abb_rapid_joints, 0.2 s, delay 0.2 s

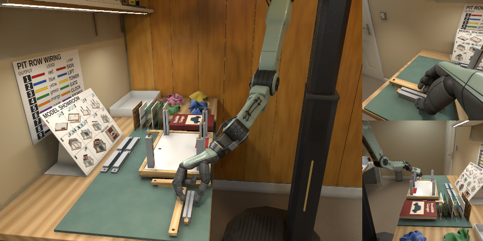R joints -80 18 62 -42 -43 97, 275 644 51, -3 51 -86, 97 23 11, 25, tips 20 34 149, 31 78 150, 8 78 150, -13 48 80. Torso joints 843. Base. Camera 26 1300 581, 36 -86 -36, -93 -37 -3
MoveAbsJ [-79.8,18.1,61.7,-42.2,-42.6,97.2], vmax, fine, tool0;
g_MoveTo 25.0;
Set_thumb [19.6,34.1,148.8];
Set_index [30.7,78.1,149.6];
Set_middle [8.1,78.3,149.8];
Set_ring [-13.2,48.4,79.9];
Set_torso [843.4];
Set_base [0.0,0.0,0.0];

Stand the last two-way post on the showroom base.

MoveAbsJ [-80.7,17.8,61.4,-43.3,-42.8,98.8], vmax, fine, tool0;
g_MoveTo 25.6;
Set_thumb [19.7,34.0,148.8];
Set_index [30.7,78.3,149.6];
Set_middle [8.1,78.2,150.3];
Set_ring [-13.2,48.4,80.0];
Set_base [0.1,0.0,0.0];
